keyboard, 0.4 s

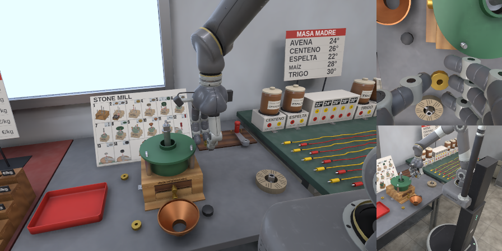R 52 320 550, -1 100 4, -22 -4 98, 22, tips 0 -23 175, 30 15 177, 0 23 179, -30 15 177. Base. Camera 533, -1 44 90, 100 3 0

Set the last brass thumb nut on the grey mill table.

> d33 f83 s17 e4 l1 x15
